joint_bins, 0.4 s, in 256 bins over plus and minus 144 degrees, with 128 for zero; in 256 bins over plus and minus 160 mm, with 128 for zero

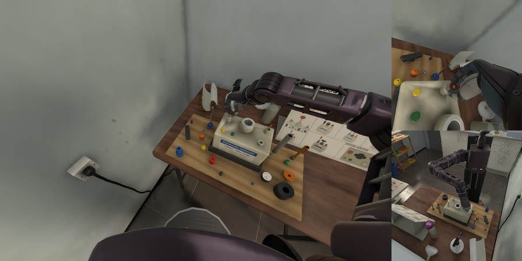R joints 93 46 -98 108 68 -53 39, 529 -87 208, 0 0 -100, 85 52 0, 15, tips 13 24 104, 20 51 105, 5 52 105, -8 36 47, -18 35 43. Torso joints 643. Base. Camera 124 7 606, 59 8 -80, 12 -99 0

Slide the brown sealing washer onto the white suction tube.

128 127 128 127 128 128 128 2 128 128 128 128 128 128 128 128 128 128 128 128 128 128 128 128 128 128 128
